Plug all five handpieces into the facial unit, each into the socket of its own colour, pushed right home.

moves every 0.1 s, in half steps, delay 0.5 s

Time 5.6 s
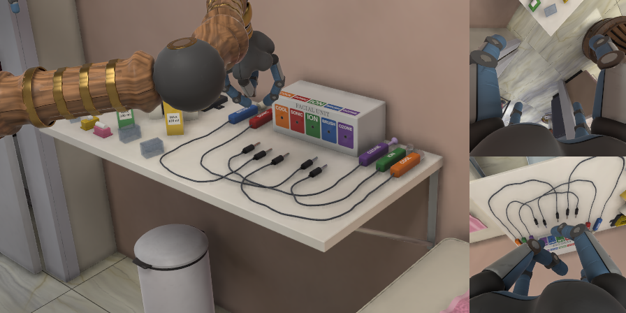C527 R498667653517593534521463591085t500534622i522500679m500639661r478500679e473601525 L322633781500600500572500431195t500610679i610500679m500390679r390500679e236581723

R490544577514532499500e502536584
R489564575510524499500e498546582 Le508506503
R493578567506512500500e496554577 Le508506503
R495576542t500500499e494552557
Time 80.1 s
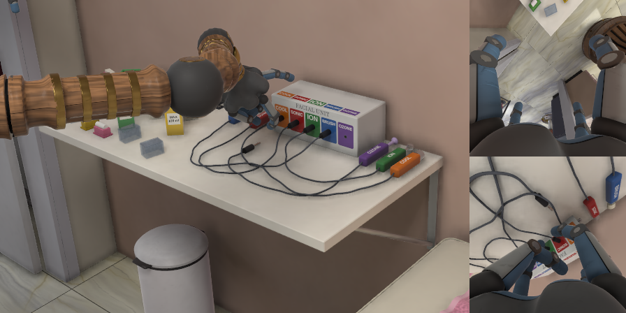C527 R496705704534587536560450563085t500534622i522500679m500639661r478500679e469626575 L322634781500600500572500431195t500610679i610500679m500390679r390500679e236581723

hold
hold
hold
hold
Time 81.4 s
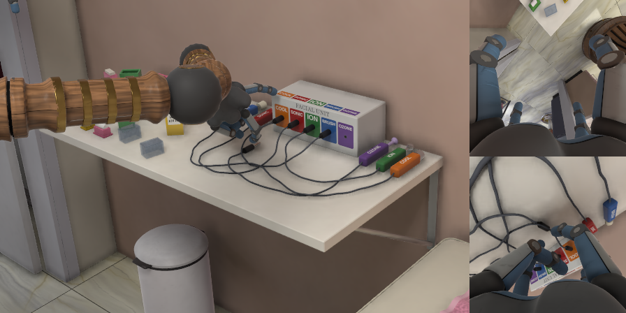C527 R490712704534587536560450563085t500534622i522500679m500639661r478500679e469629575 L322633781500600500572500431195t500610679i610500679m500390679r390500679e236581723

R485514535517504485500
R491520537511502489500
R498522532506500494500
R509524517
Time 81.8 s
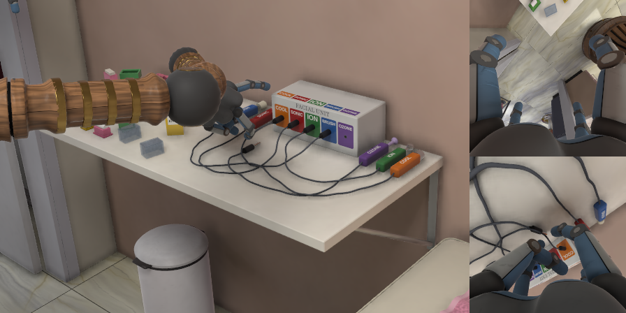C527 R485711710541580543556440558085t500535622i522500679m500639661r478500679e467632578 L322633781500600500572500431195t500610679i610500679m500390679r390500679e236581723

R522520500
R529506484
R532490470e511492479
R531486464e514488471
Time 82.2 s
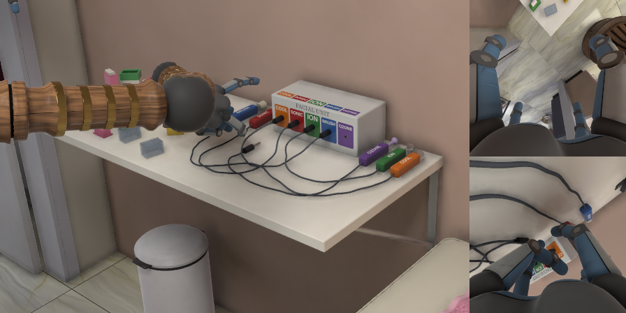C527 R482714719550572549551430551085t500534622i522500679m500639661r478500679e464638585 L322633781500600500572500431195t500610679i610500679m500390679r390500679e236581723

R529492464e512494471
R529500464e510500471
R526500466e508500475
R516500477
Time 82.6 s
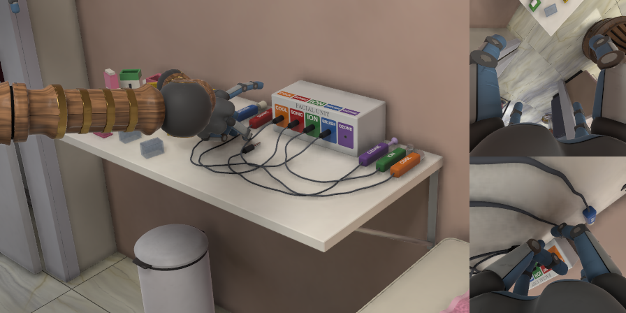C527 R487718719550571549550430550085t500534622i522500679m500639661r478500679e464639582 L322633781500600500572500431195t500610679i610500679m500390679r390500679e236581723

hold
hold
hold
R499500484494502506500
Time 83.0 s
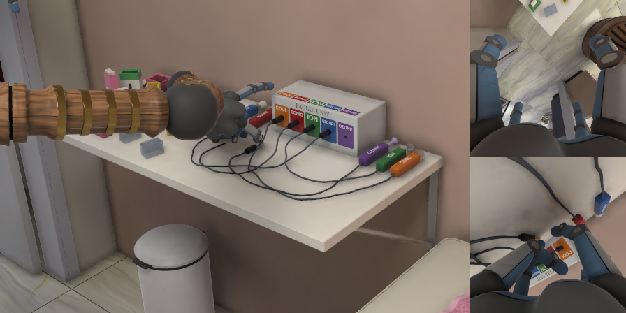C527 R493717711550571550550430550085t500535622i522500679m500639661r478500679e467638575 L322633781500600500572500431195t500610679i610500679m500390679r390500679e236581723

R498502470489504515500
R496502472484504523500
R489504481482504525500e496480526
R487510487485504521500e494486527
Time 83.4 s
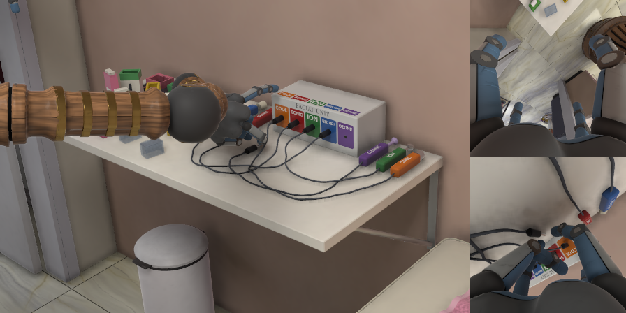C527 R495717710550571550550430550085t500534622i522500679m500639661r478500679e468638574 L322633781500600500572500431195t500610679i610500679m500390679r390500679e236581723

R489512491491502515500
R496508494
R498502496498500502500
R500500496r499498501
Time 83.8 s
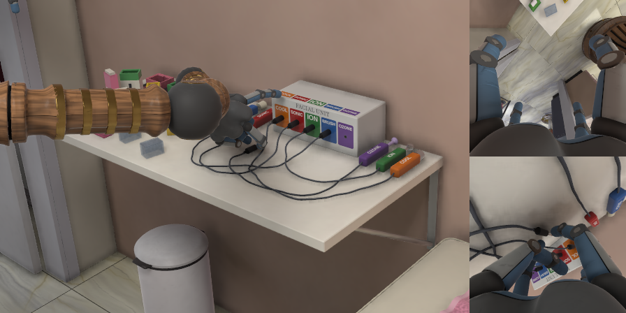C527 R494718705542581542559441555085t500535622i522500679m500639661r478500679e468634574 L322633781500600500572500431195t500610679i610500679m500390679r390500679e236581723

Rr498496501
Ri493500500r507497500
Rr507496499
Ri493500499r506496499
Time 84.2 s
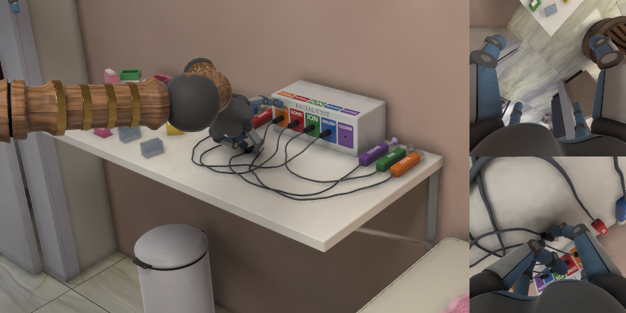C527 R492720703535586536565450557085t500534622i522500679m500639661r478501678e468633576 L322633781500600500572500431195t500610679i610500679m500390679r390500679e236581723

Ri493499499
Ri493499499r502498500
hold
Ri493498499
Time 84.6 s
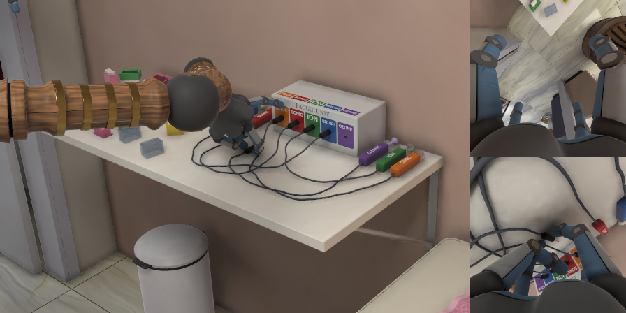C527 R492720703535587536565450557085t500535622i520500680m500639661r481501679e468633576 L322633781500600500572500431195t500610679i610500679m500390679r390500679e236581723

hold
Ri493497498
Ri489497495
Ri487497493
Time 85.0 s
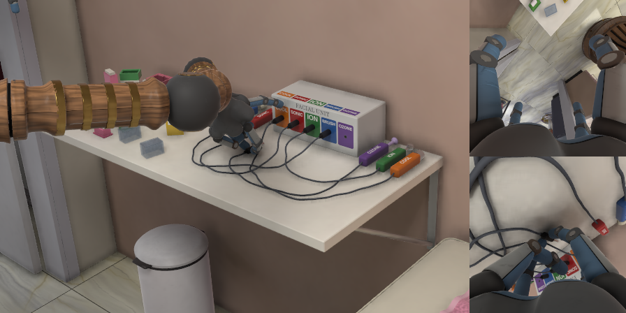C527 R491720703535587536565450557085t500534622i515500680m500639661r484499679e468633576 L322633781500600500572500431195t500610679i610500679m500390679r390500679e236581723

hold
R502504496
Ri489498493r507499499
Ri485499492r514500492
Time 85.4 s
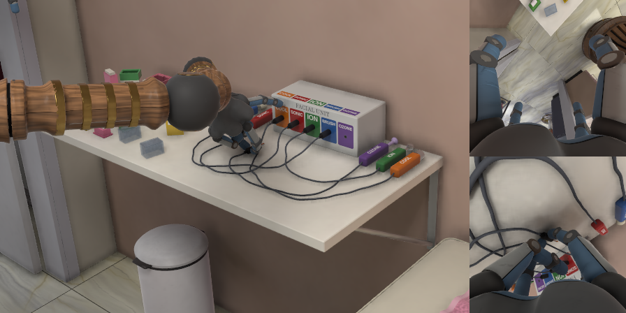C527 R491720704535586536565450557085t500534622i513500681m500639661r483499679e468633576 L322633781500600500572500431195t500610679i610500679m500390679r390500679e236581723

Rr514500492
Ri484499491
hold
hold
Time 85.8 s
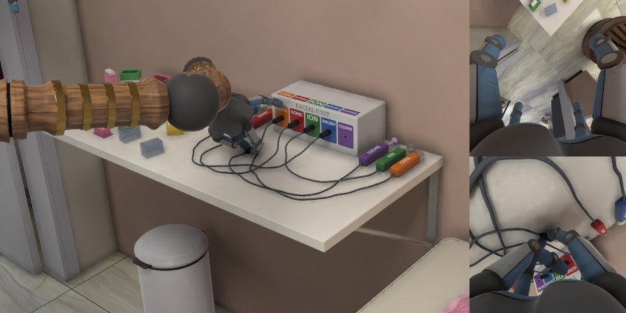C527 R491720704535586536565450557085t500535622i512500680m500639661r483499680e468633576 L322633781500600500572500431195t500610679i610500679m500390679r390500679e236581723

hold
hold
hold
hold
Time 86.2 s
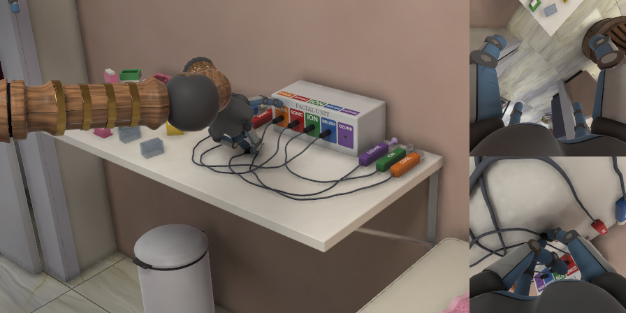C527 R491720703535587536565450557085t500534622i512500680m500639661r484500679e468633576 L322633781500600500572500431195t500610679i610500679m500390679r390500679e236581723

hold
R496490496
R490474495
R490448497
R497430492e506464498
R528436476e509464487
R561454461498498500500e512472467
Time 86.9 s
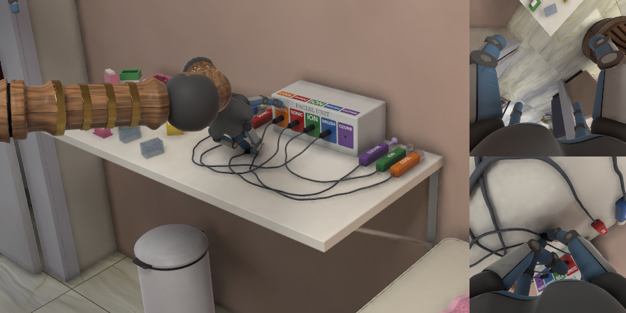C527 R491720703535587536565450557085t500534622i512500680m500639661r484499679e468633576 L322633781500600500572500431195t500610679i610500679m500390679r390500679e236581723

R583476450498496500500e511490463
R588494445498494498500e509502463
R590500445500494498500e509502463
R588502445500496498500e508504469
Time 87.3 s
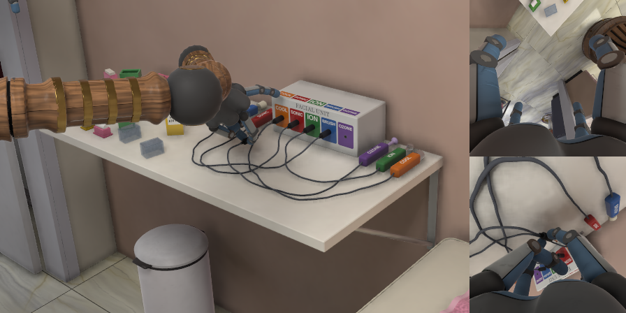C527 R490708702535586536565450557085t500535622i512499680m500639661r483499679e470626573 L322633781500600500572500431195t500610679i610500679m500390679r390500679e236581723

R588498447500496498500e504510470
R589496449500496498500e502510478
R587508454e499516490
R586514466500498498500e499518508
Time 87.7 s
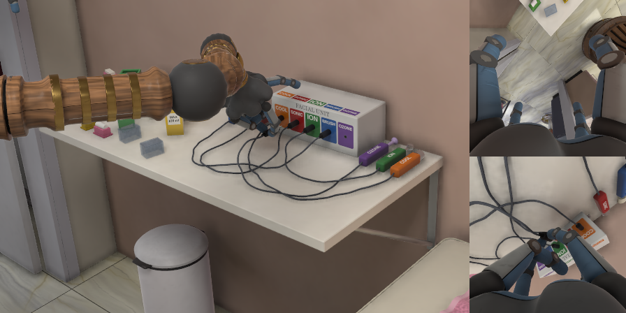C527 R508704692534587536562450560085t500534622i512499680m500639661r483498679e472624563 L322633781500600500572500431195t500610679i610500679m500390679r390500679e236581723

R569516489
R545520507
R521512509
hold
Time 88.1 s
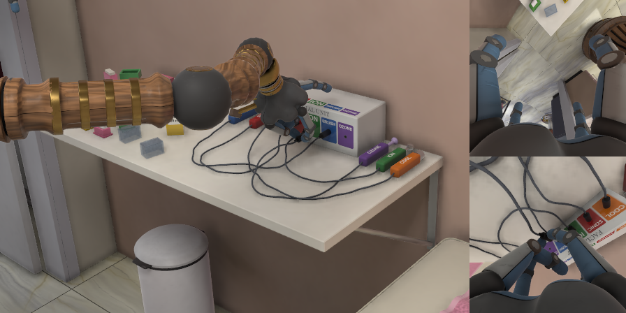C527 R528705681534587536560450563085t500535622i512500680m500639661r483498679e473626556 L322633781500600500572500431195t500610679i610500679m500390679r390500679e236581723

hold
hold
hold
hold
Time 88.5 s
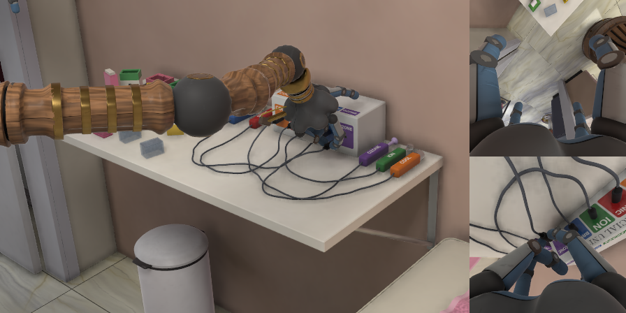C527 R541709680534587537559450563085t500534622i512500680m500639661r483498679e472629561 L322633781500600500572500431195t500610679i610500679m500390679r390500679e236581723

R498500500
hold
hold
hold
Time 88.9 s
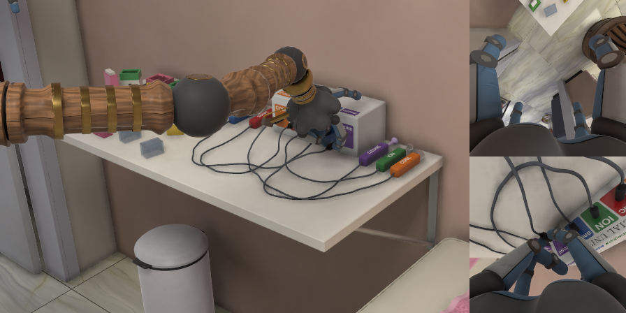C527 R541709680535586537559450563085t500534622i512500680m500639661r483498679e472629561 L322633781500600500572500431195t500610679i610500679m500390679r390500679e236581723

hold
hold
R500498504
R501498510
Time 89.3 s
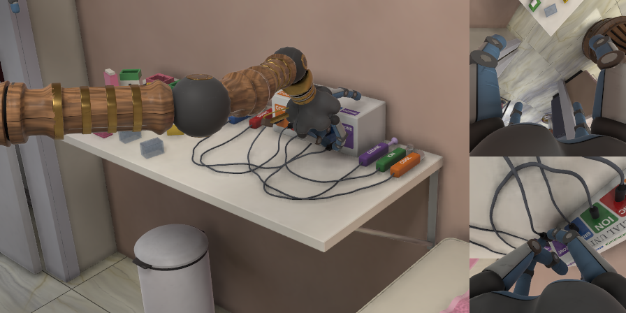C527 R541709680535586537559450563085t500535622i512500680m500639661r483498679e472629561 L322633781500600500572500431195t500610679i610500679m500390679r390500679e236581723

R503498512
R507498510
R509498509
R511498507500500500500
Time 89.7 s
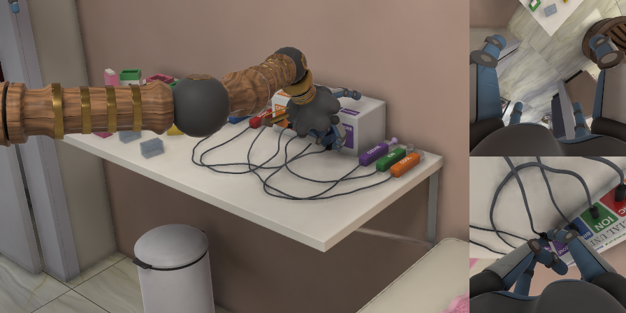C527 R541709680535586537559450563085t500534622i512500680m500639661r483498679e472629561 L322633781500600500572500431195t500610679i610500679m500390679r390500679e236581723

R506498504
hold
hold
hold
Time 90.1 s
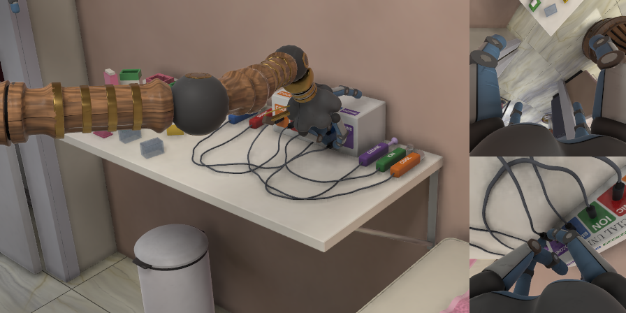C527 R542709683534586537559450563085t500535622i512500680m500639661r483498679e471630565 L322633781500600500572500431195t500610679i610500679m500390679r390500679e236581723

hold
R500496496
hold
hold
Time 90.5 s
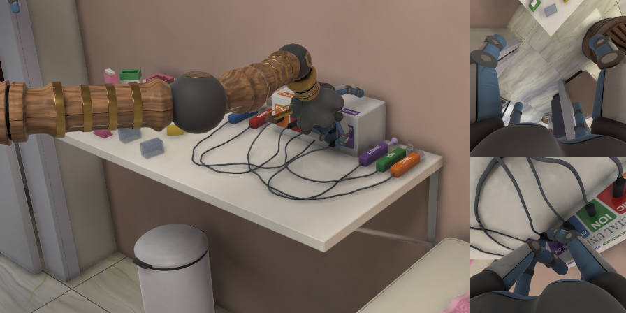C527 R544709685534587537559450563085t500534622i512500680m500639661r483498679e471630567 L322633781500600500572500431195t500610679i610500679m500390679r390500679e236581723

hold
hold
R506496502
R513496509
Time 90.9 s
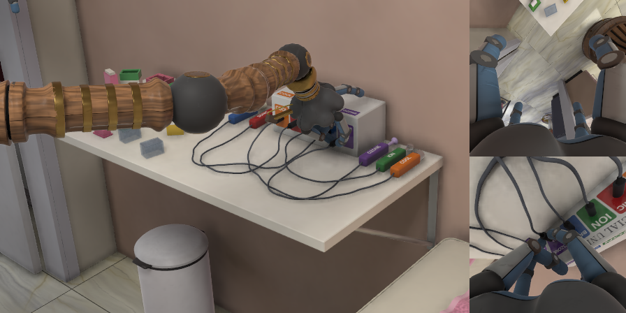C527 R544709684534587537559450563085t500535622i512500680m500639661r483498679e471630567 L322633781500600500572500431195t500610679i610500679m500390679r390500679e236581723

R513496513
R513496511
R509496507
R504498500
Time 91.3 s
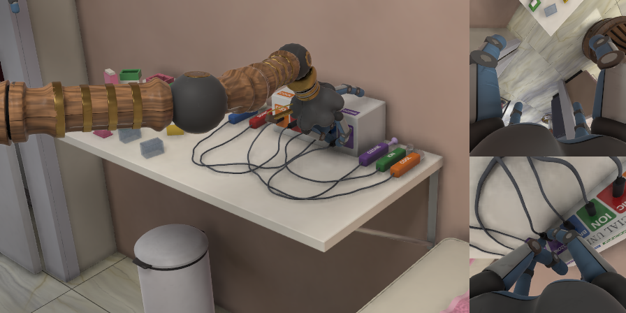C527 R544709685534587537559450563085t500535622i512499680m500639661r483498679e471630568 L322633781500600500572500431195t500610679i610500679m500390679r390500679e236581723

R498498494
R495500490
hold
R498498494
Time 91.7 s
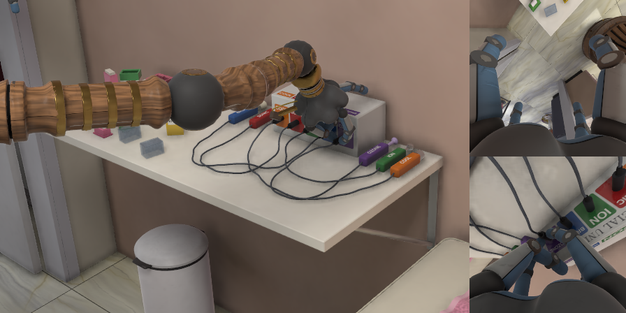C527 R547708687534587536559450563085t500534622i512496680m500639661r483495679e469631572 L322633781500600500572500431195t500610679i610500679m500390679r390500679e236581723

hold
hold
Ri507500501r493500500
hold
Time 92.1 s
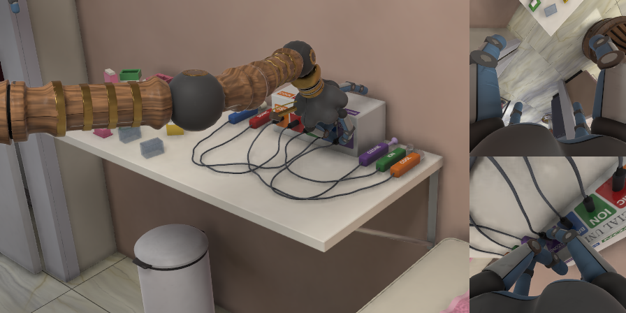C527 R546709687534587537559450563085t500535622i512498680m500639661r484498679e470631571 L322633781500600500572500431195t500610679i610500679m500390679r390500679e236581723

Ri507500501r493500500
Ri507500500
Ri507501500r499501500
Ri504501499r501501500
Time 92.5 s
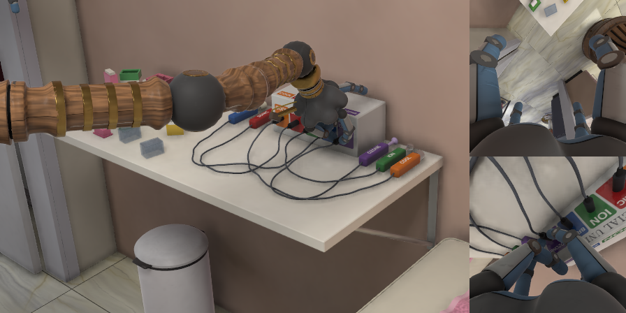C527 R546709687534587537559450563085t500534622i512498680m500639661r483498679e470631571 L322633781500600500572500431195t500610679i610500679m500390679r390500679e236581723

Ri501501499
Rr501501500
Ri500501499
hold
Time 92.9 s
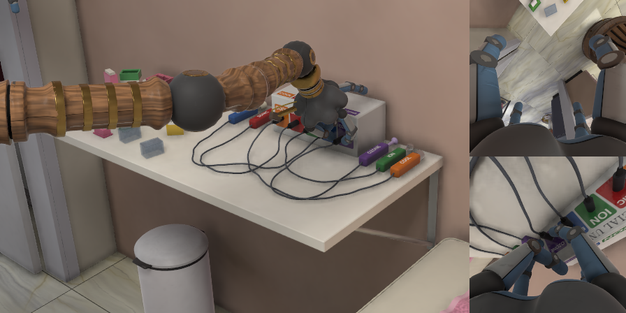C527 R546708686534586537559450563085t500535622i521499680m500639661r476498679e470630570 L322633781500600500572500431195t500610679i610500679m500390679r390500679e236581723

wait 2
R489510483e502500494
R480520471500502502500
R486512477
R495504490
hold
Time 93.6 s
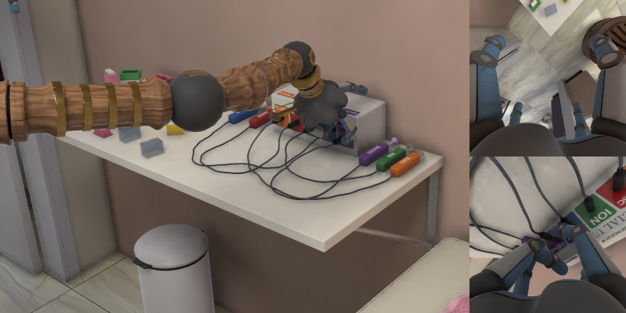C527 R546708686534587537559450563085t500535622i522500679m500639661r477500679e470631570 L322633781500600500572500431195t500610679i610500679m500390679r390500679e236581723

hold
Ri493500500r507500500
Ri486500492r514500492
Ri486500492r514500492
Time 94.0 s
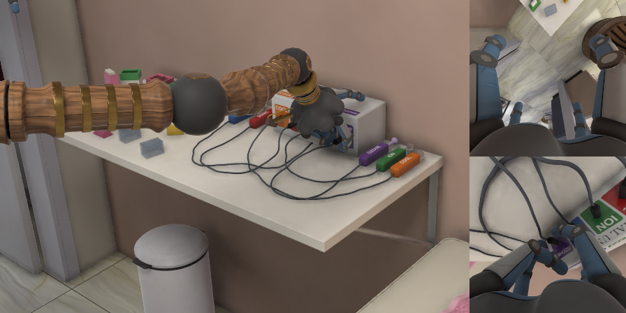C527 R544711683534587536560450563085t500534622i522500679m500639661r477500679e471630566 L322633781500600500572500431195t500610679i610500679m500390679r390500679e236581723

Ri486500492r514500492
Ri487500491r513500491
Ri487500491r513500491
hold
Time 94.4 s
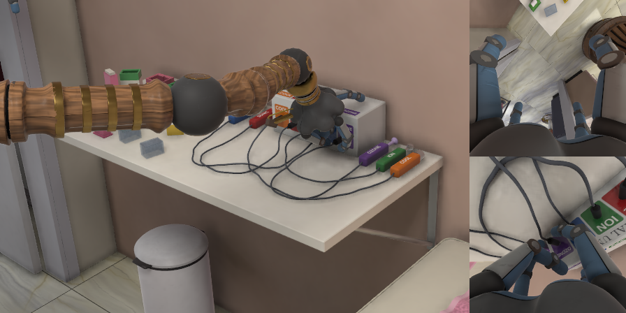C527 R543712683534587536560450563085t500535622i519500679m500639661r481500679e471631566 L322633781500600500572500431195t500610679i610500679m500390679r390500679e236581723

hold
hold
hold
R509496509500500498500
R520494521
